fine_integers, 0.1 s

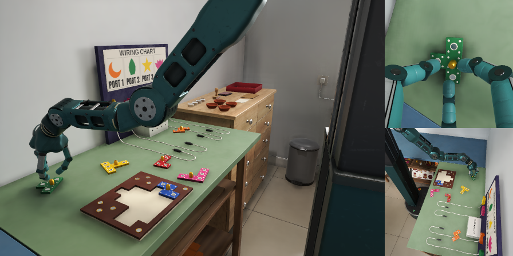R 686 24 55, 25 -3 -97, -96 10 -26, 29, tips 0 -23 152, 20 11 153, -20 11 153. Base. Camera -6 510 444, 37 -87 -33, -92 -39 0
68551,2387,5543,-19830,21920,-2887,2912,0,-2267,15220,1985,1146,15260,-1990,1149,15261,0,0,0

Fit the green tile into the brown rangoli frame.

68707,2416,5475,-19869,21833,-2923,2947,0,-2265,15225,1962,1175,15264,-1964,1176,15265,-1,0,0
